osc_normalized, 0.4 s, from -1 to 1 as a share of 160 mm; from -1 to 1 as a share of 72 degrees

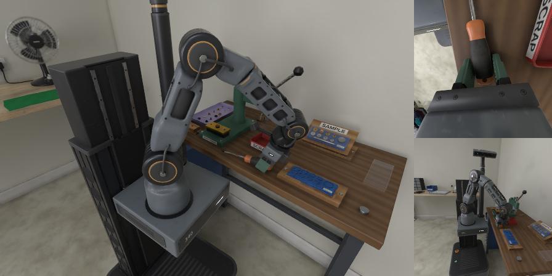R 272 264 858, -36 0 -93, -2 100 1, 38. Base. Camera 467 -342 1345, -50 69 -53, 81 58 -1

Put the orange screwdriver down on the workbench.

[0.000, 0.000, 0.000, 0.000, 0.000, 0.000, -0.03, 0.000, 0.000, 0.000]
